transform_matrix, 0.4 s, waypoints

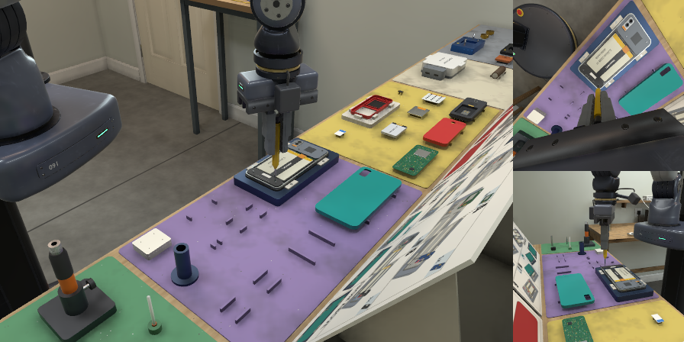R 506 113 99, 0 0 -100, 72 70 0, 11. Base. Camera 713 -456 449, -33 77 -55, 92 38 -1
matrix: -0.696 0.718 -0.004 0.506 0.718 0.696 0.000 0.113 0.003 -0.003 -1.000 0.099; gripper: 0.011
base: 0.000 0.000 0.000

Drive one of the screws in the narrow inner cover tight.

matrix: 0.175 0.985 0.002 0.504 0.985 -0.175 -0.002 0.113 -0.001 0.002 -1.000 0.099; gripper: 0.000
